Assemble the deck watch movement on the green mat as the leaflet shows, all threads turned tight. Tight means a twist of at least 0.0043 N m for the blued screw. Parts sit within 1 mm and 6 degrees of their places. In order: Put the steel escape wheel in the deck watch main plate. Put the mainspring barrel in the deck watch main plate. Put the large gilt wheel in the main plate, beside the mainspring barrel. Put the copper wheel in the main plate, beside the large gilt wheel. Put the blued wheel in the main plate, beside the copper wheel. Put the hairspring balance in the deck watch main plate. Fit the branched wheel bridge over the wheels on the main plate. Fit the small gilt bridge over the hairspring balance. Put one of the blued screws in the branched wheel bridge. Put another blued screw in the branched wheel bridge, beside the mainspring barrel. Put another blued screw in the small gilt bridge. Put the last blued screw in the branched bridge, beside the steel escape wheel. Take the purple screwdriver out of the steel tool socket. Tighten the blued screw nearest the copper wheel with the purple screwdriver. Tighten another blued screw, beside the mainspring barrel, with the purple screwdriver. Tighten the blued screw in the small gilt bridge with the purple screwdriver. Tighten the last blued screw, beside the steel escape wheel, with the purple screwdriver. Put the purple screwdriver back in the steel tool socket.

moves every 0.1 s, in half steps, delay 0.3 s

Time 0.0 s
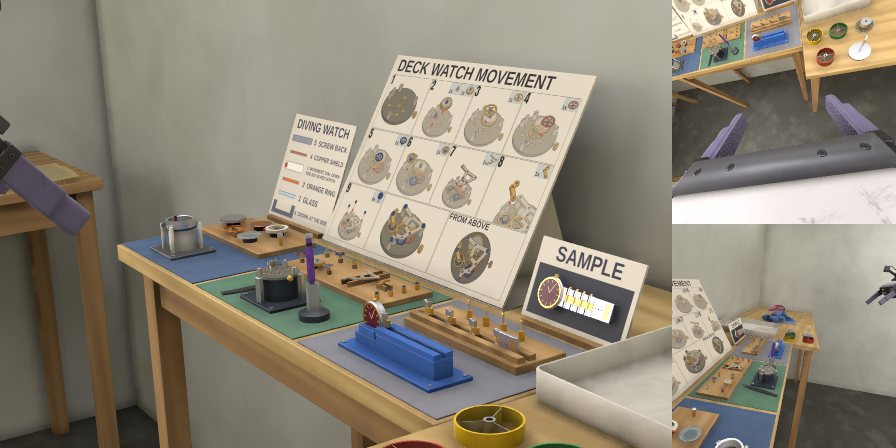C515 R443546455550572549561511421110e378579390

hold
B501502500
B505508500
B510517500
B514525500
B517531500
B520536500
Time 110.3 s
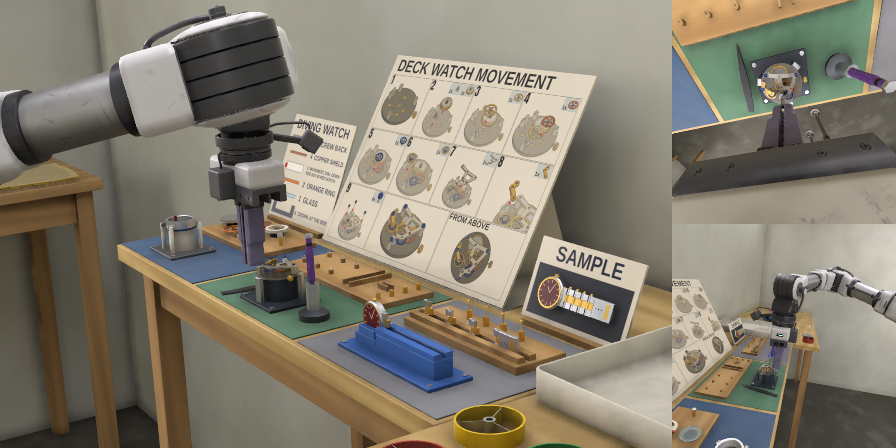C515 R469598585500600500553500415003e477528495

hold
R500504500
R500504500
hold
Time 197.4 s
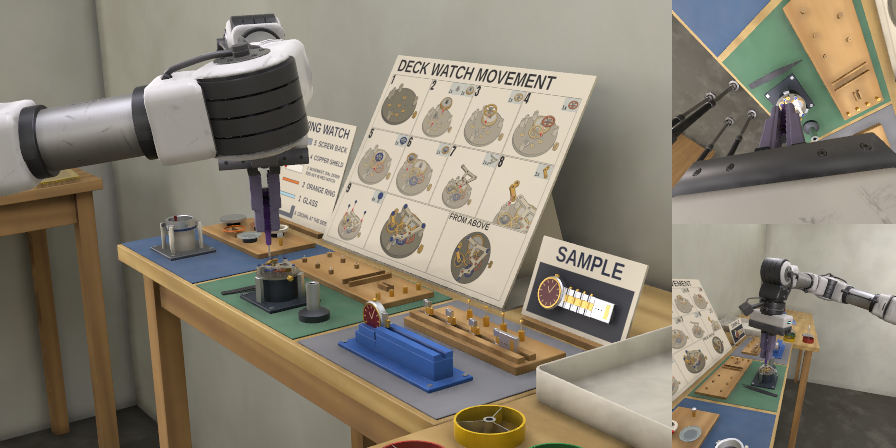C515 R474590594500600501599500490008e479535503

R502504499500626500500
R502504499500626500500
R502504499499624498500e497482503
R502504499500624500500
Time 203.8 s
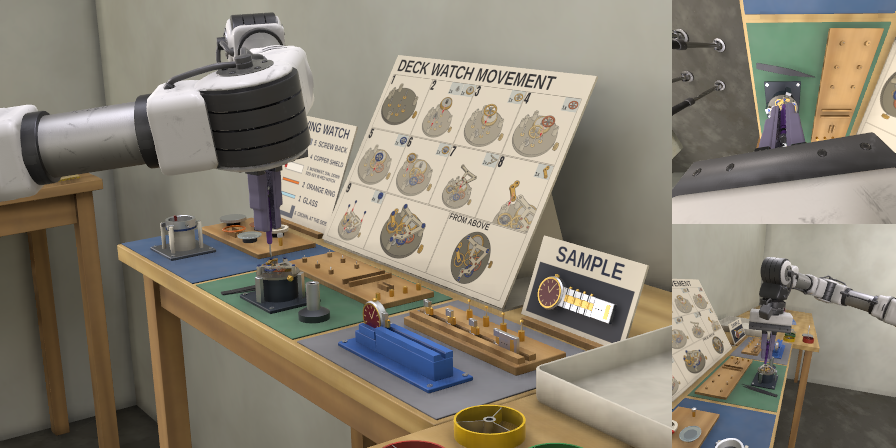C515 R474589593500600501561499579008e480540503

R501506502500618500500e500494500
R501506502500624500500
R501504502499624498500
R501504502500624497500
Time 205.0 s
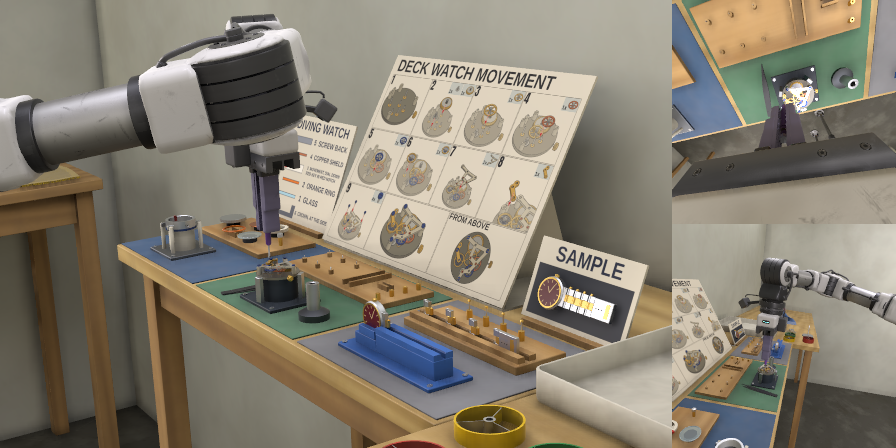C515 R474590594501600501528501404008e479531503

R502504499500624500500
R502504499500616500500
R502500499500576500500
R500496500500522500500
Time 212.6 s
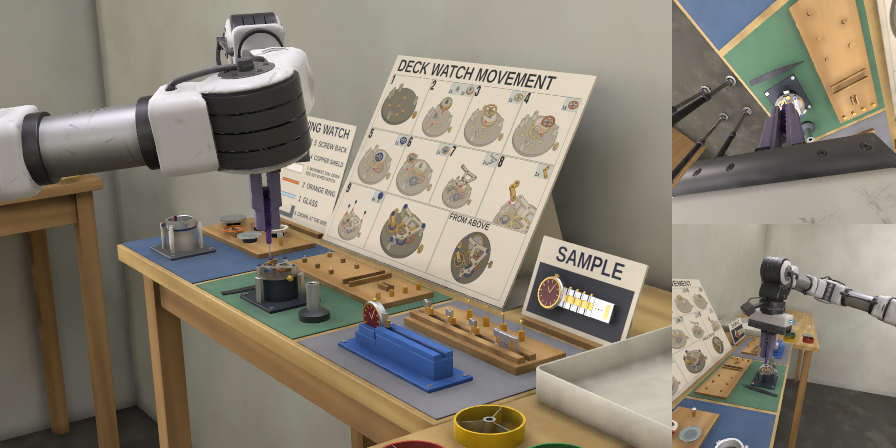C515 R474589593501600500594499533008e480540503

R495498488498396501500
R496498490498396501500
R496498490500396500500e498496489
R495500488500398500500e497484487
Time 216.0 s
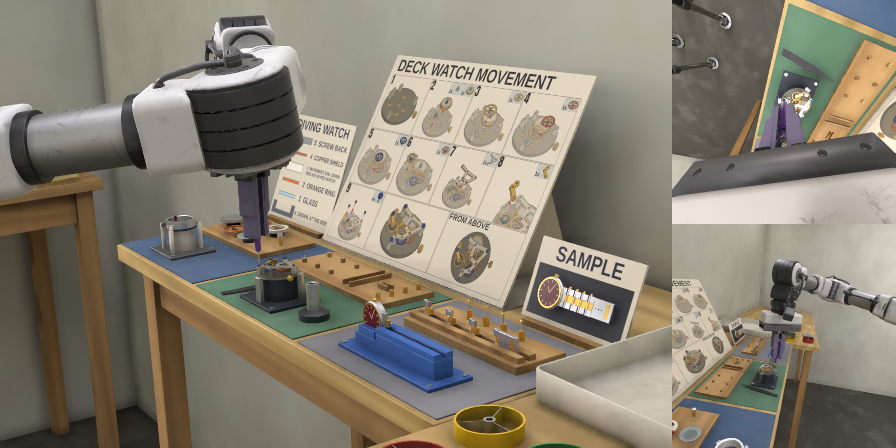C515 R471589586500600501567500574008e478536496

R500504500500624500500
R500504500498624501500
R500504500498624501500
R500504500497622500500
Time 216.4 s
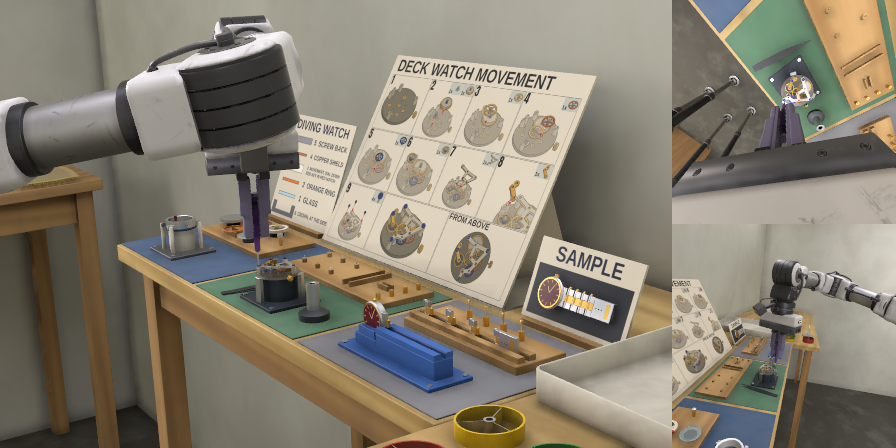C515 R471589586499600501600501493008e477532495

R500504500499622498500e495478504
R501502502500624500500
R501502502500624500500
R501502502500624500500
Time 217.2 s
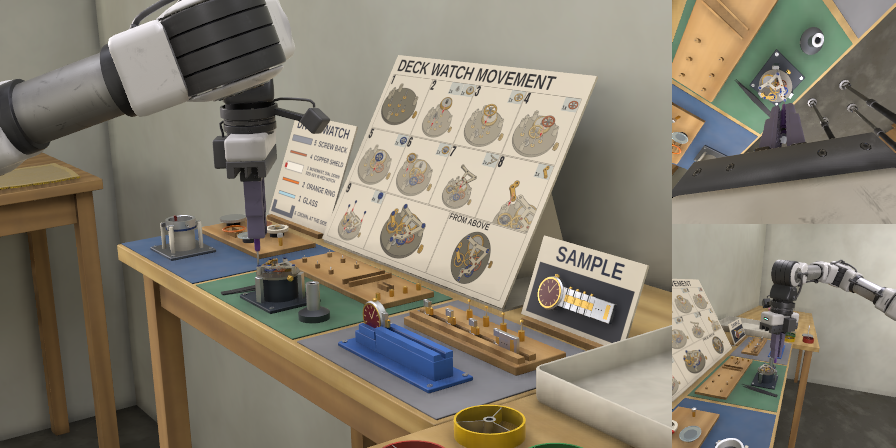C515 R471590586500600501471501404008e474519496

R500496500500518500500
R500496500502454499500
R500498500500406500500
R500500500500384500500
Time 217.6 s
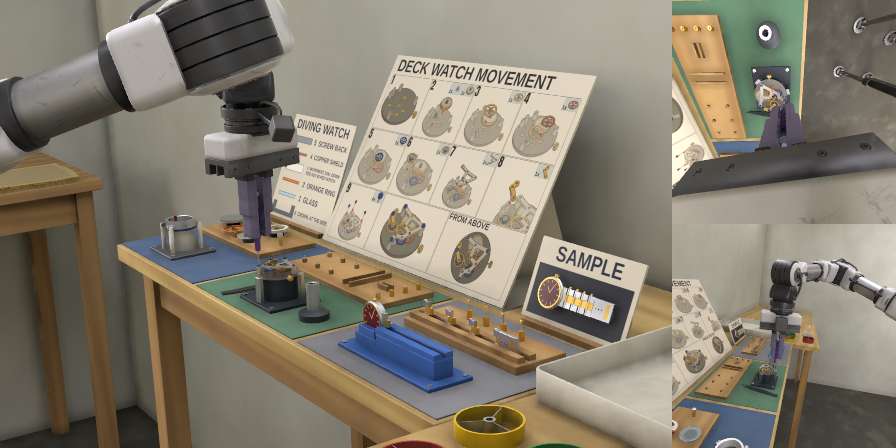C515 R471589586500600500427500432008e474520496

R498500501500380500500
R500500500500378500500
R500500500500378500500
R500502500501378502500e504518499
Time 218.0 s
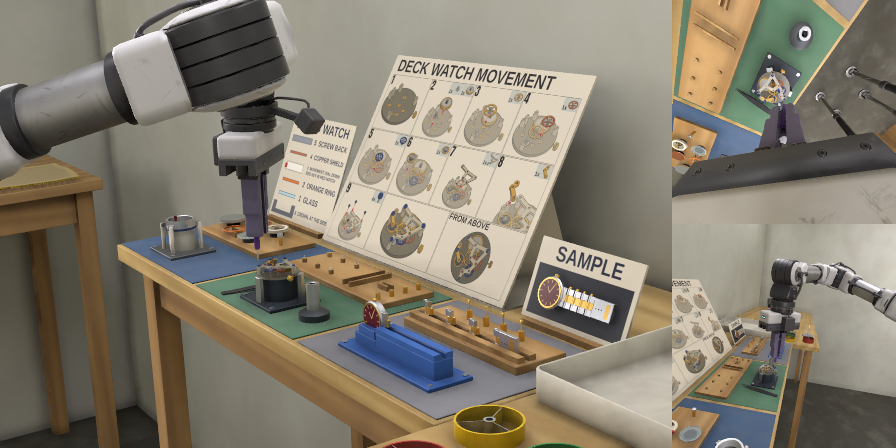C515 R471589586500600501495501400008e476525495

R500500500500378500500
R499500498500378500500
R497500500501378502500
R500500500501378502500
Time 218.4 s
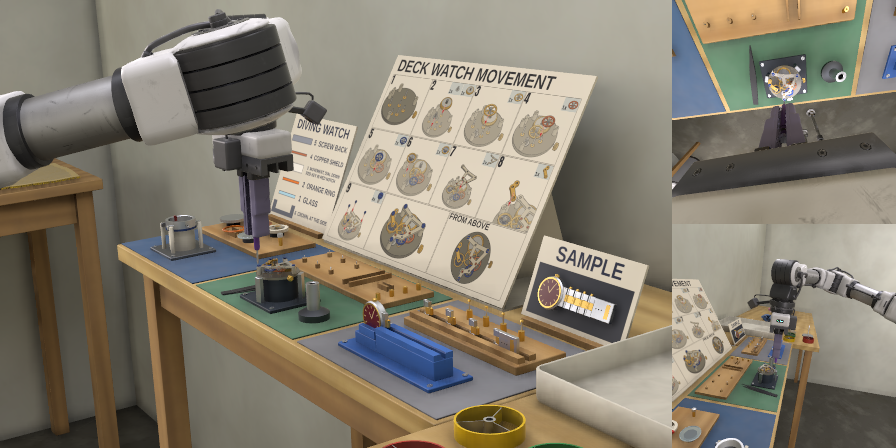C515 R471589586500600500575501434008e477530495

R500500500502378499500
R499500498502378499500
R499502498500386500500
R502504499500428500500
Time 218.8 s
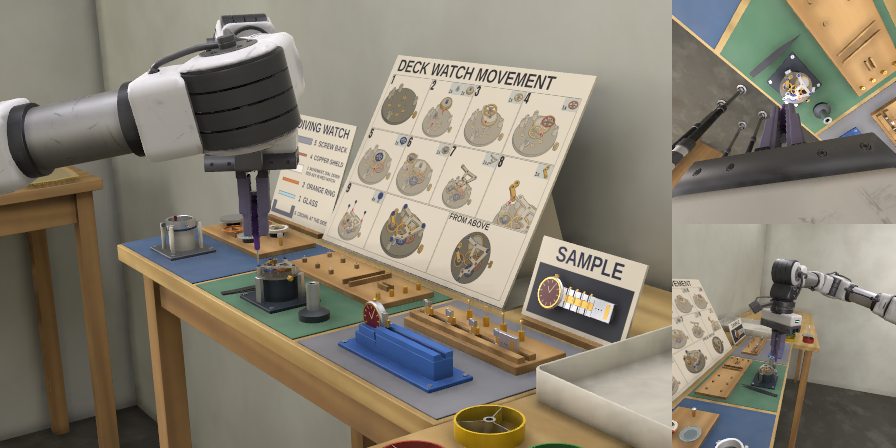C515 R471589586500600501598500518008e478535495

R500508500500482500500
R500506500500546500500
R500504500498594501500e498490501
R500504500498618501500
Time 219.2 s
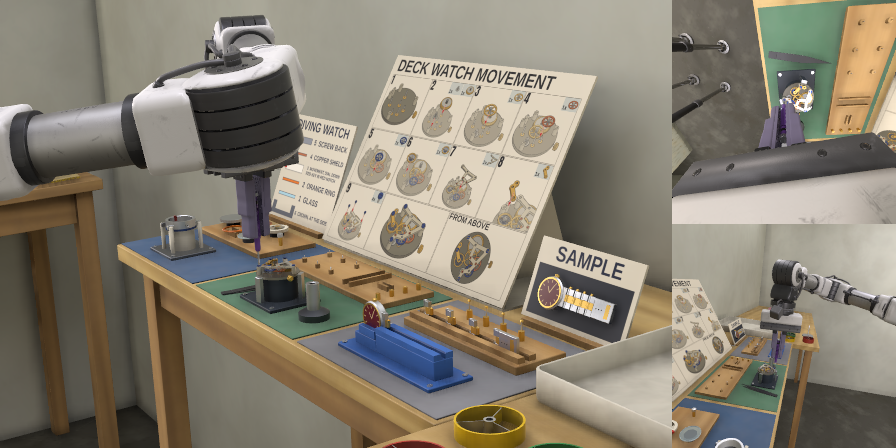C515 R471589586500600501576500564008e478537495

R501504502500624500500
R501504502500624500500
R501504502500624500500e496478498
R501504502499624498500
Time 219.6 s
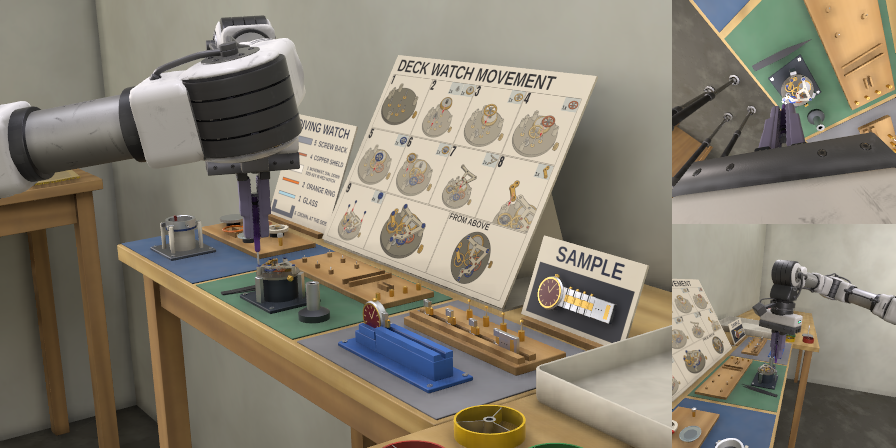C515 R471589586499600501600501493008e478534495

R500504500497624500500e497482503
R500504500500624500500e499496498
R500504500500626500500
R501504502500626500500
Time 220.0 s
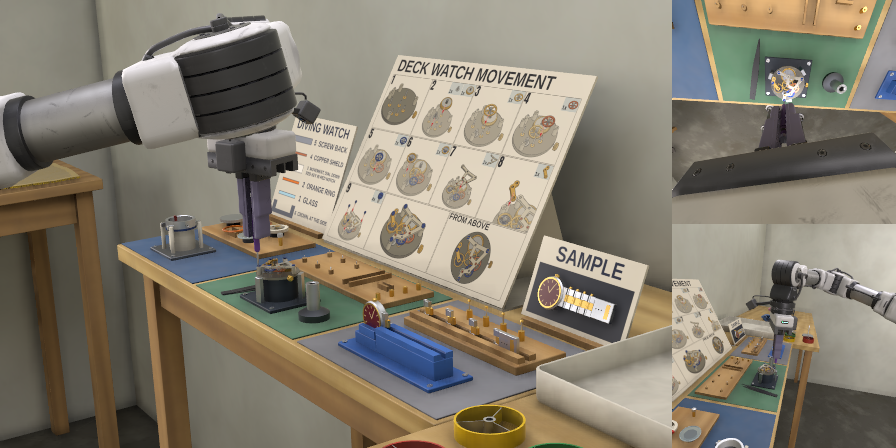C515 R471590586500600500557501418008e477529495

R501504502498624501500e494474502
R501504502500624500500
R500502500500616500500
R500498500500574500500
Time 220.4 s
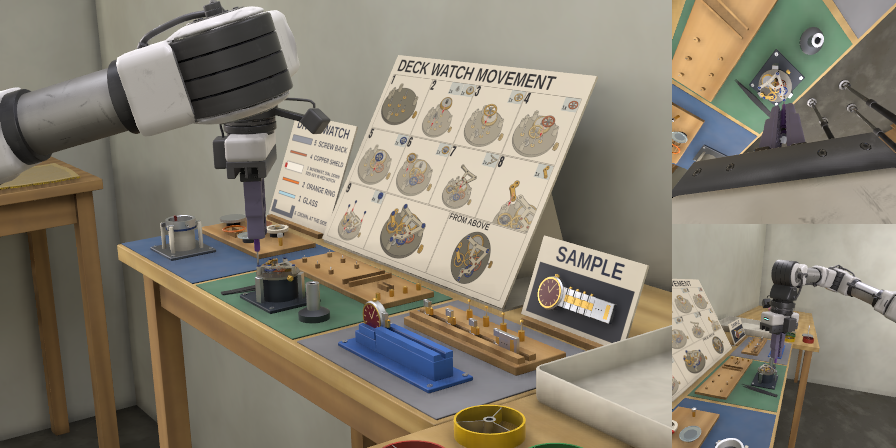C515 R471590586499600500471500404008e476525495

R500494500500528500500
R500494500500506500500
hold
hold
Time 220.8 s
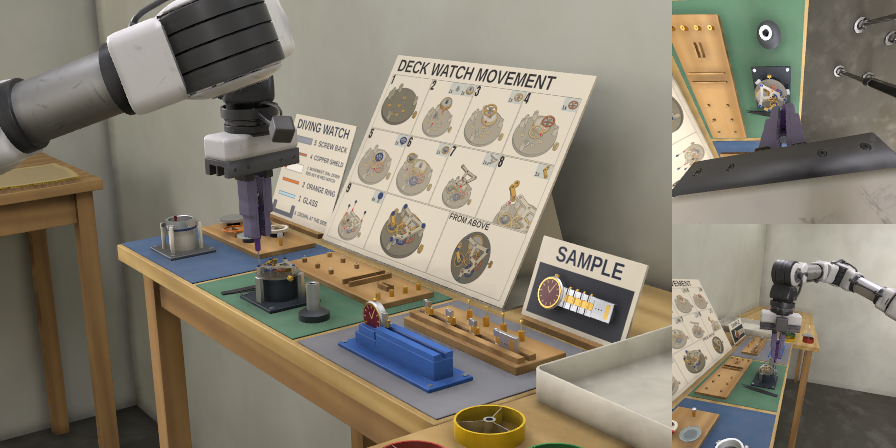C515 R471589586499600501426500433008e475520495

hold
R500500500500454500500e506518500
R500502500500410500500
R498502501500392500500
R498502501500390500500
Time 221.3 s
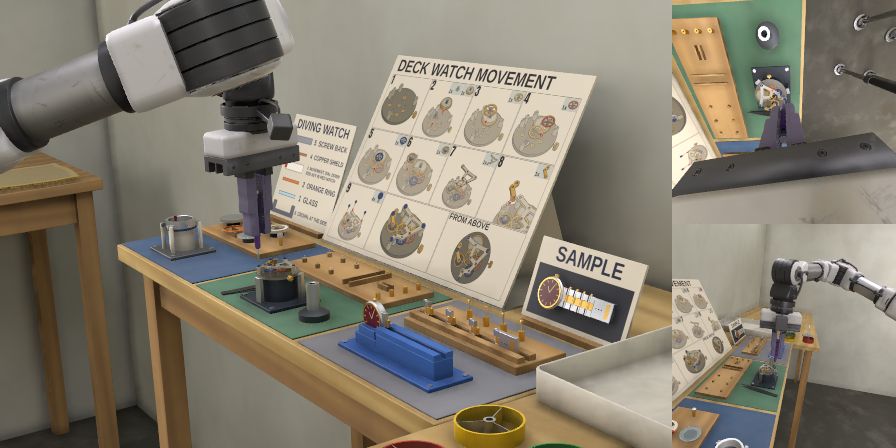C515 R471589586499600501427500431008e475522495

R498500501500390500500
R500500500500390500500
R500500500502390499500
R499500498501390502500e506530498
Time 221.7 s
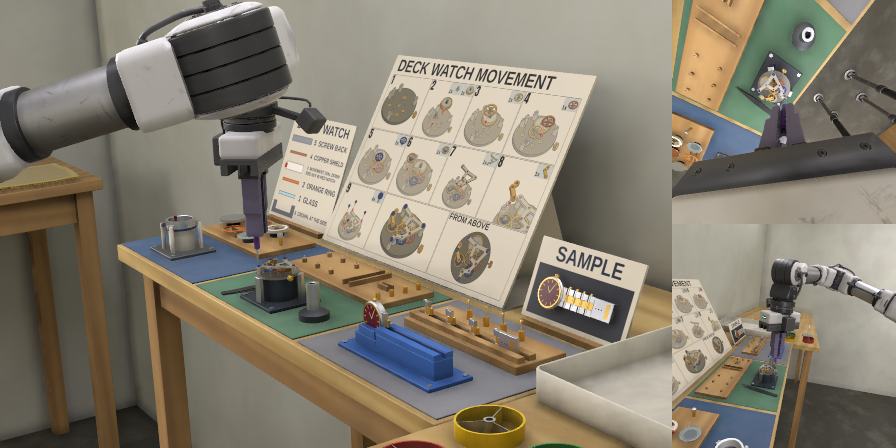C515 R471589586499600500498500400008e477527496

R499500498501390502500
R500502500500390500500
R500500500502390499500
R499500498500390500500
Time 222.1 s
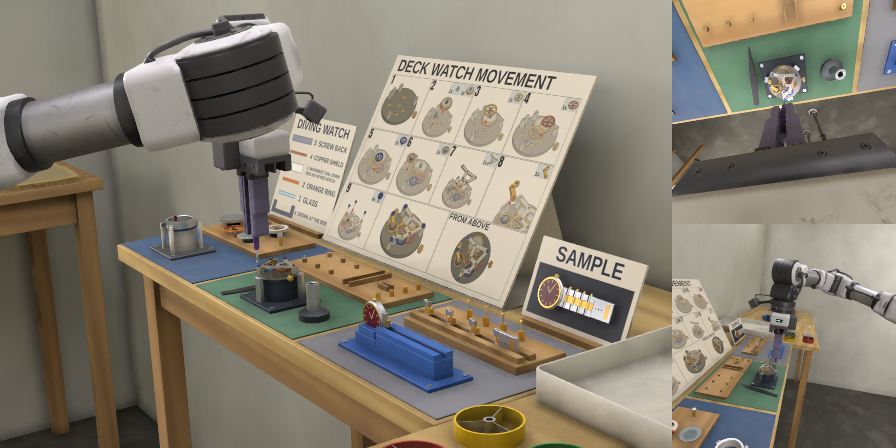C515 R471589586499600501571501430008e478533495

R499500498500392500500
R500502500500390500500
R500502500501390502500
R502500499501398502500
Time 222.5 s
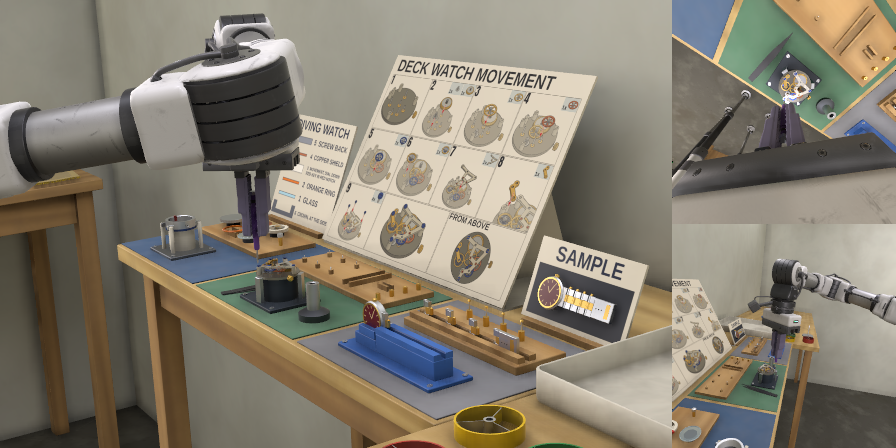C515 R471589586500600501600500503008e478537496

R502504499500436500500
R500506500500484500500
R498506501500544500500e500500500
R500504500500594500500
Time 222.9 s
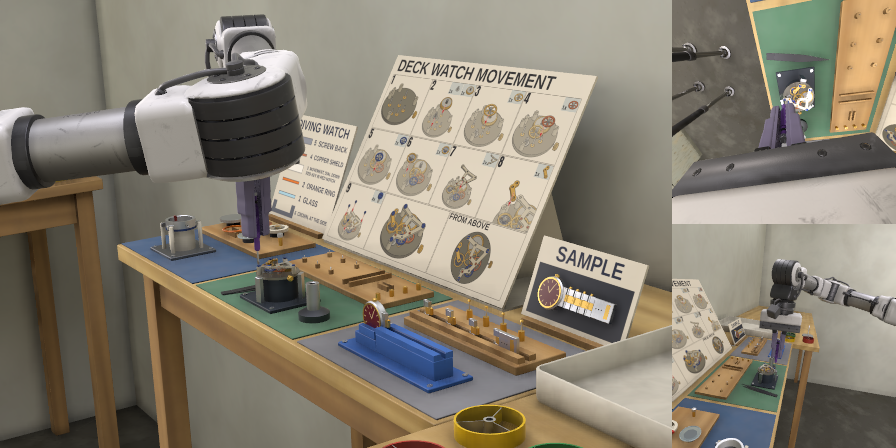C515 R471589586499600501571500570008e479540496

R500504500500618500500
R500504500500624500500e497484500
R501504502497626500500
R501504502497626500500
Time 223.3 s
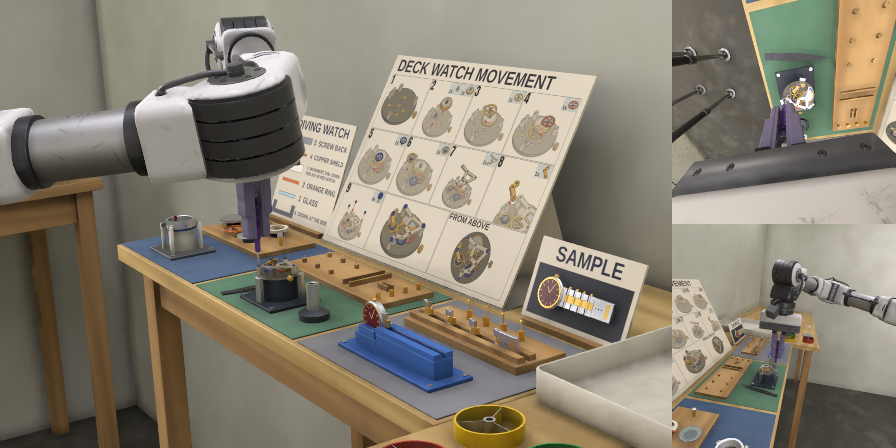C515 R471589586499600501593500536008e478538495

R501504502499624498500e497480500
R500504500500624500500
R501504502500624500500
R501504502500624500500
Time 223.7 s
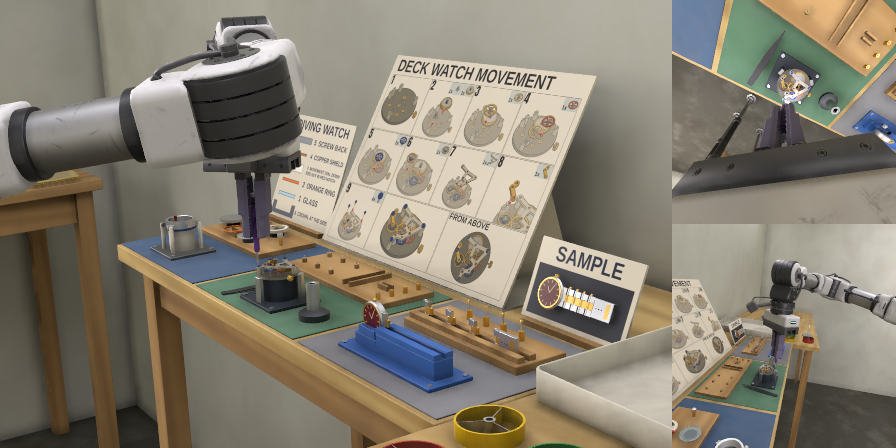C515 R471590586499600500586501449008e478534496

R502504499499624498500e496480501
R502504499500626500500
R502504499500626500500
R500502500498616501500
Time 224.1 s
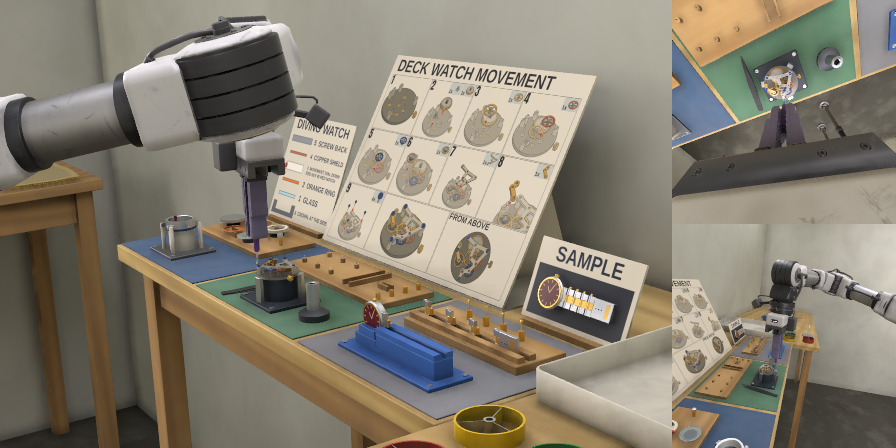C515 R471590586499600501515501401008e477529495

R500500500497574500500
R500496500500520500500
R500496500500456500500
R500498500500406500500
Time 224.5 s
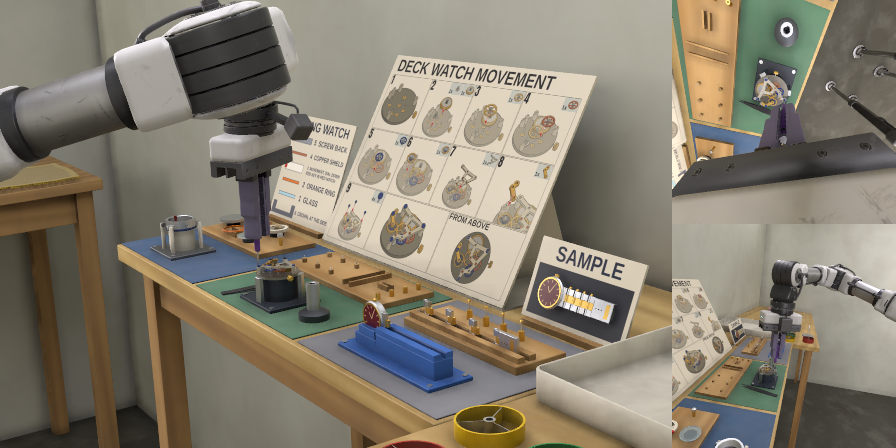C515 R471590586499600501436500423008e476523495

R500500503500382500500
R498500501500378500500
R500500500500378500500e508536501
R500500500503380500500
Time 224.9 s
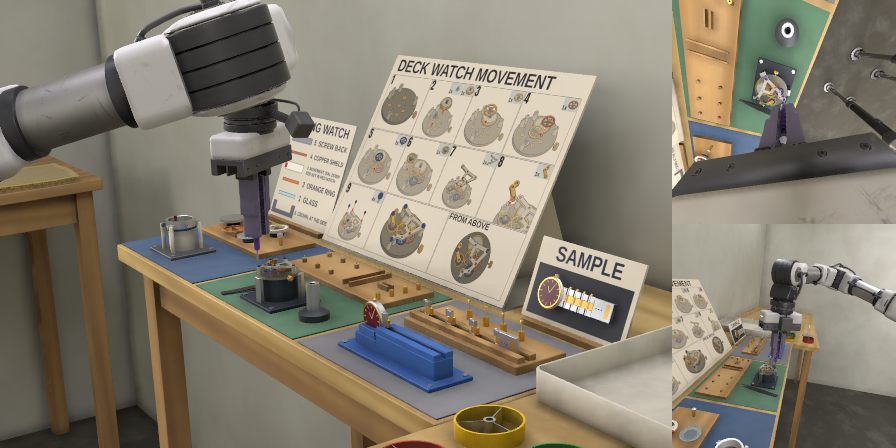C515 R471589586499600501472500404008e476527495

R500500500501380502500
R499500498500378500500
R499500498500378500500
R499502498502378499500
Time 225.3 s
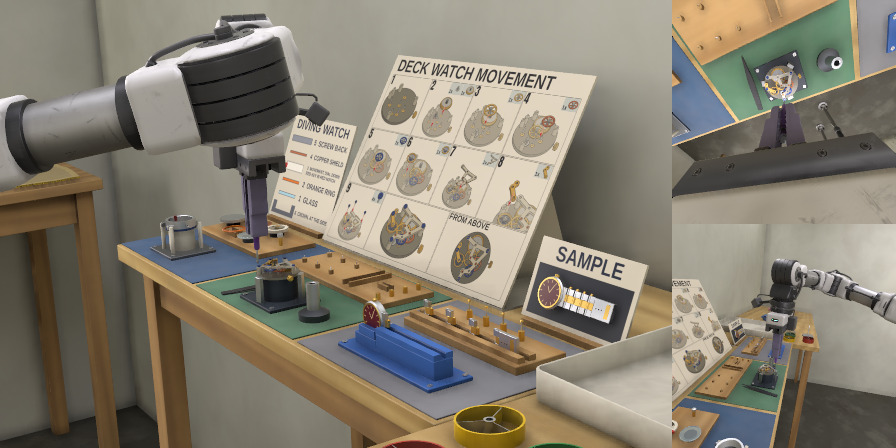C515 R471589586499600501557501418008e478534495

R500502500503378500500
R500500500500378500500
R500500500500378500500
R499500498500386500500
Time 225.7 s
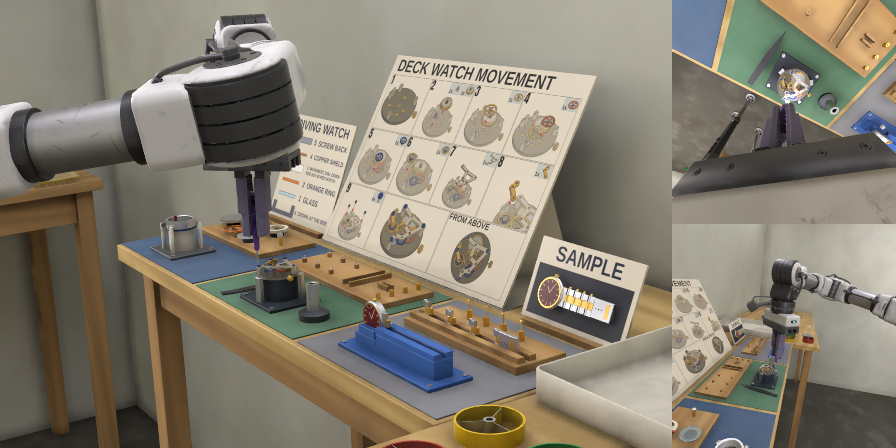C515 R471589586500600501600500494008e478538495

R499504498500428500500
R500506500500480500500
R501506502500544500500e500500500
R501504502500596500500
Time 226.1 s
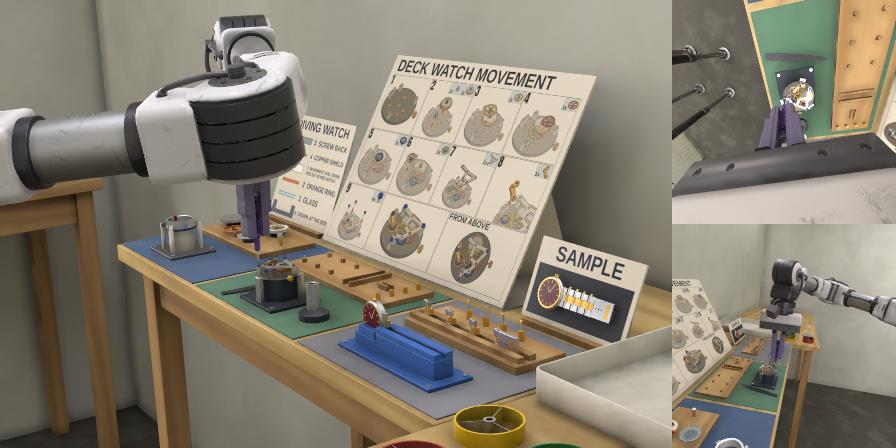C515 R471589586500600501572500570008e479541496

R501504502500620500500
R501504502500624500500e499490498
R501504502500624500500
R501504502498624501500
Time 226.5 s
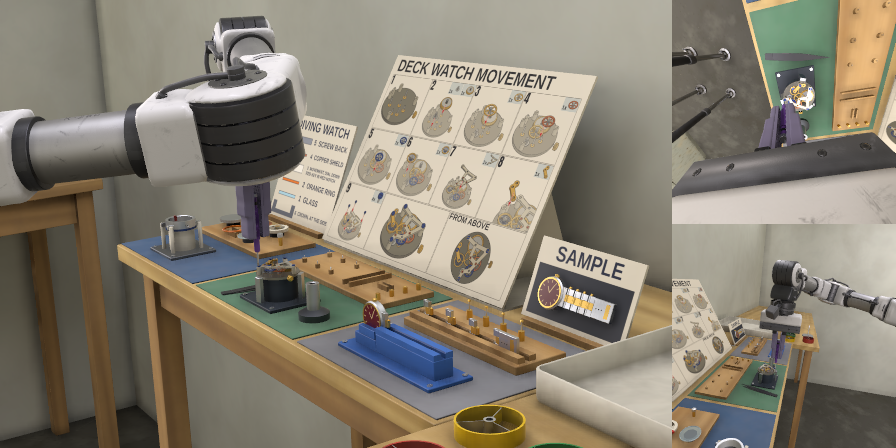C515 R471589586499600501593500536008e479539496

R503504500497624500500
R502504499499624498500
R502504499499626498500
R502504499500626500500e496482498
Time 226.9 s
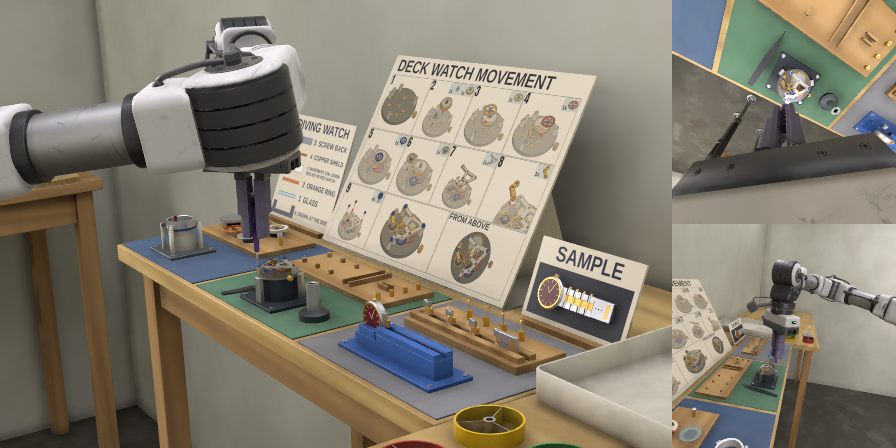C515 R471590586499600501586501450008e478535496

R502504499498624501500
R502504499498624501500
R500504500497624500500
R500502500499616498500
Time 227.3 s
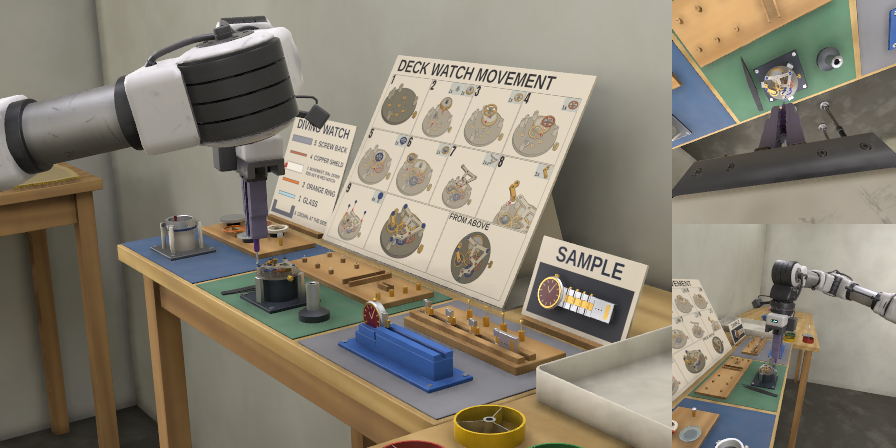C515 R471590586499600501514501401008e477530495

R500498500500576500500
R500494500e499498498
hold
hold
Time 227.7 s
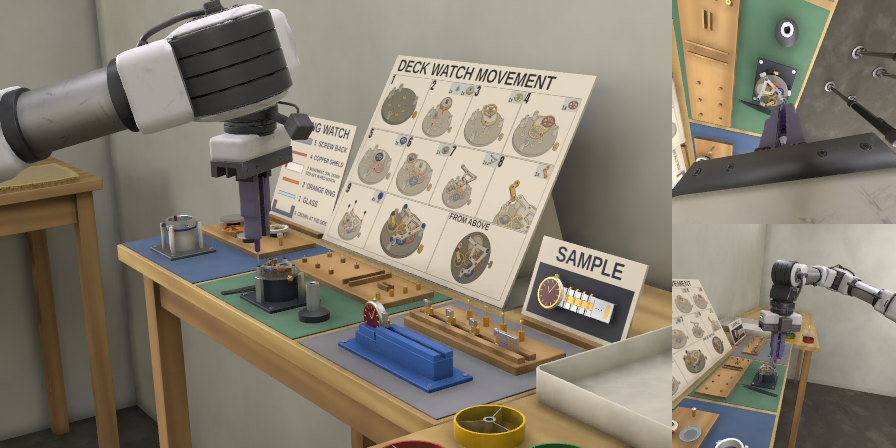C515 R471590586500600501436501423008e476524495

hold
R500500500500454500500
R500502500500410500500
R500502500500392500500
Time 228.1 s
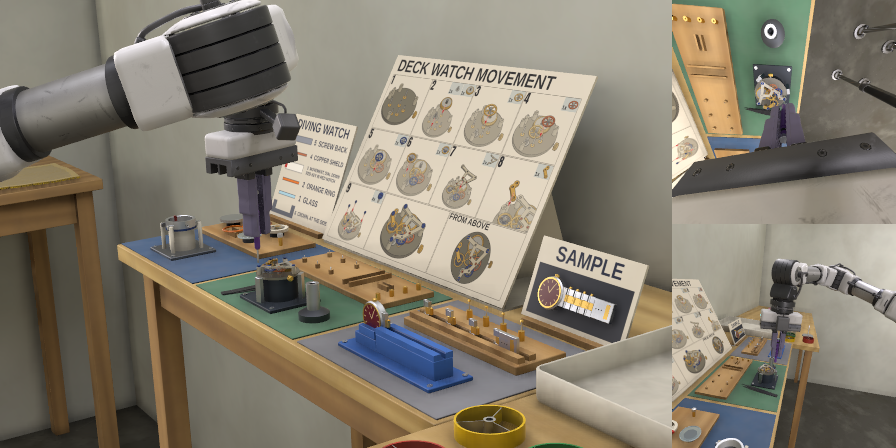C515 R471589586499600501432500427008e476525495

R500500500500390500500
R498500501500388500500
R498500501502388499500
R500502500502390499500
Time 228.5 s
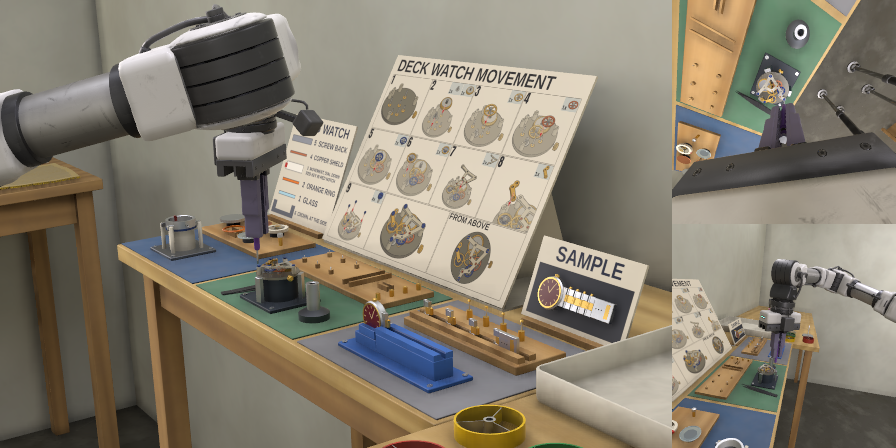C515 R471589586499600501488501401008e477529495

R502500499500390500500
R500500500500388500500e505530503
R499500498500388500500
R499502498500390500500
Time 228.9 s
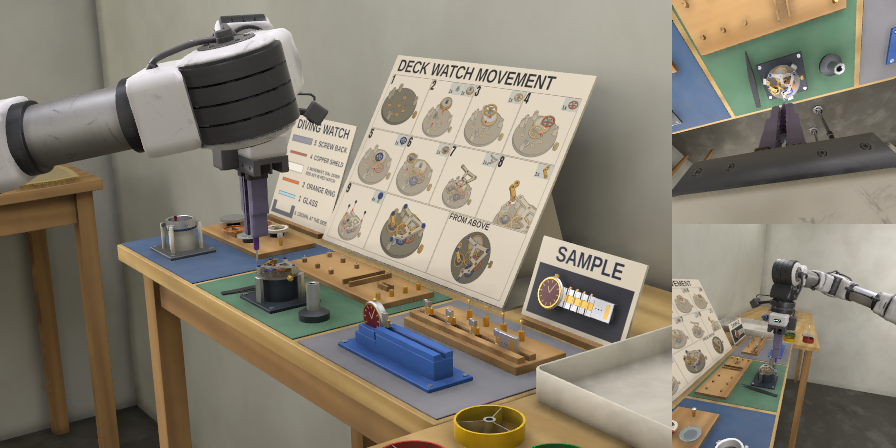C515 R471589586500600501564501423008e478534495

R499500498501390502500
R500500500501388502500
R500500500500388500500
R500500500500390500500
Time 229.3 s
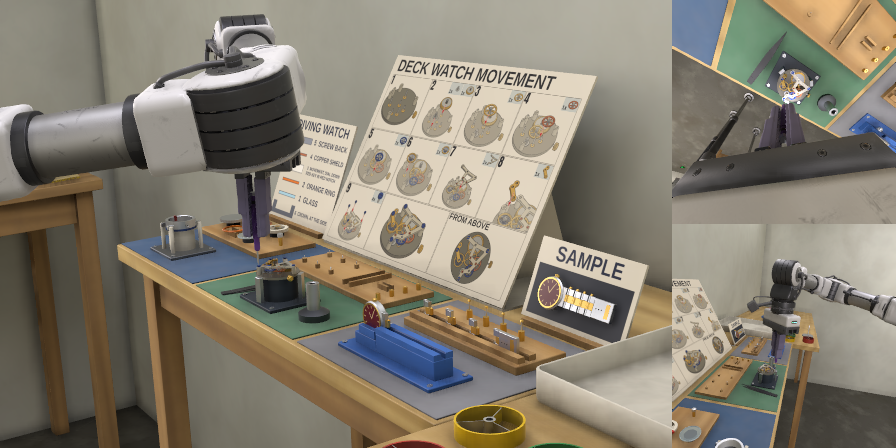C515 R471589586500600501600500494008e479539496

R500500500500396500500
R500504500500434500500
R500508500500484500500
R500506500500546500500
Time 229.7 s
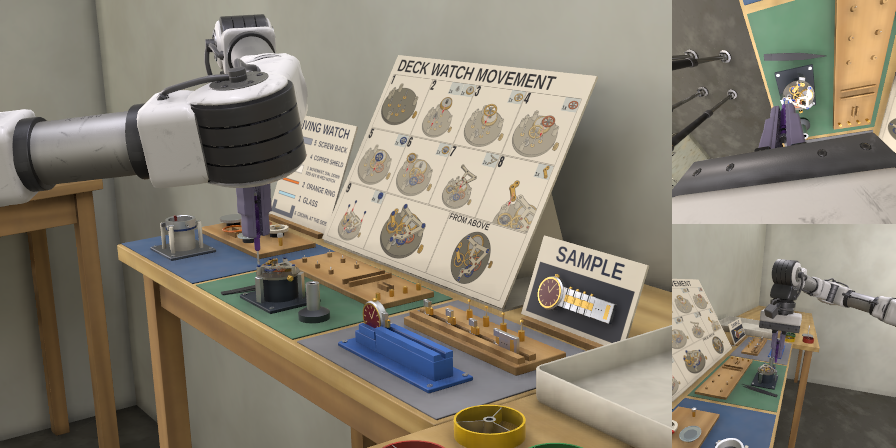C515 R471589586499600501573500569008e479542496

R500504500500594500500e499494496
R500504500500618500500
R500504500500624500500
R500504500500624500500
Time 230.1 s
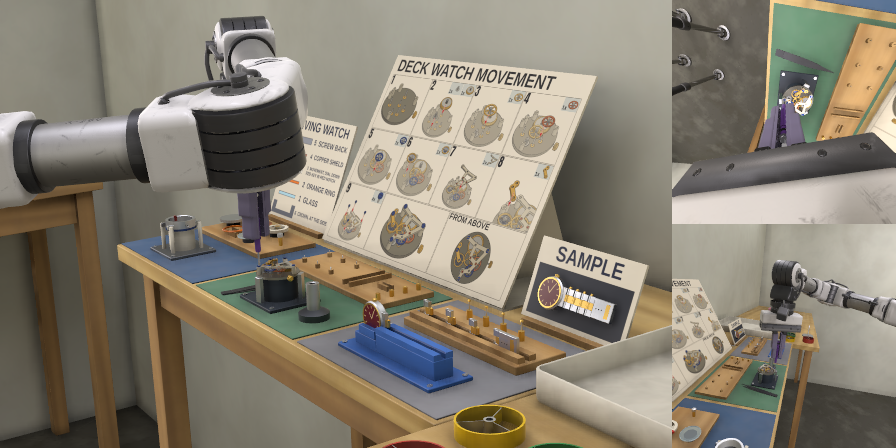C515 R471590586500600501575500566008e479541496

R500504500498624501500e498488501
R501504502498626501500
R501504502497626500500
R500504500499624498500
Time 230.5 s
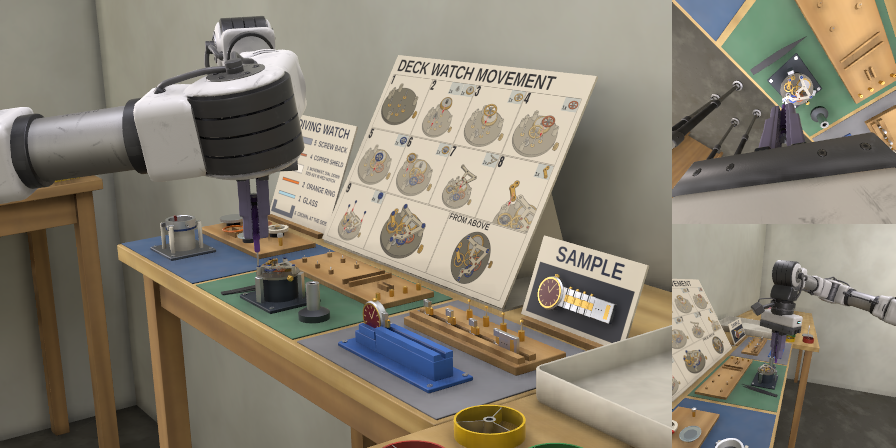C515 R471590586500600501599501483008e478538495

R502504499499624498500
R502504499500624500500e496482498
R502504499500624500500
R502504499500624500500
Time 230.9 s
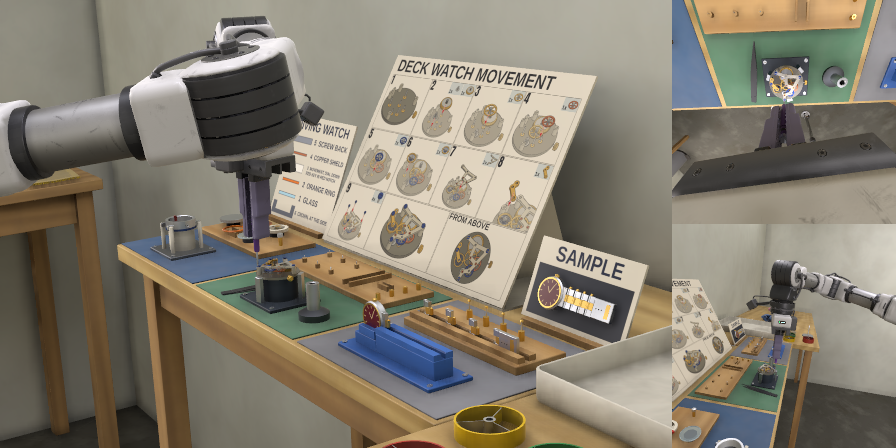C515 R471590586500600501548501412008e478533495

R502504499498626501500
R500504500498626501500e494474502
R500502500497616500500
R500500500500574500500
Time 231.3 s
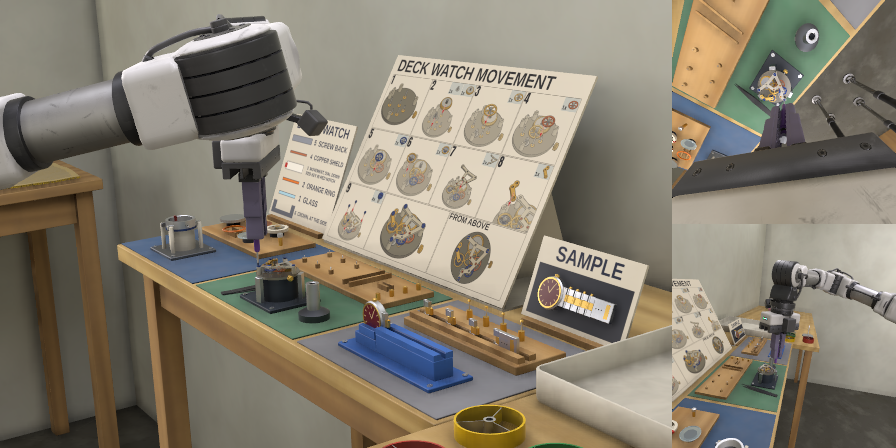C515 R471590586500600501462501408008e477528495

R500496500500522500500
R500496500500456500500
R501498502500406500500
R501500502500382500500e510536502
